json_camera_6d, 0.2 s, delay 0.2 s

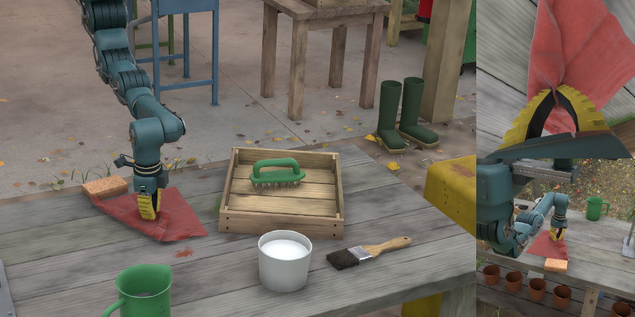R -219 141 1817, 0 86 52, 24 -50 83, 2. Base. Camera 983, 2 -89 -45
{"arm": {"position": [-0.219, 0.141, 1.817], "rotation": [-0.972, -0.126, 0.200, 0.237, -0.502, 0.832], "gripper": 0.002}, "base": [0.000, 0.000, 0.000]}

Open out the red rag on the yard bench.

{"arm": {"position": [-0.245, 0.135, 1.777], "rotation": [-0.820, -0.252, 0.514, 0.561, -0.532, 0.634], "gripper": 0.005}, "base": [0.000, 0.000, 0.000]}
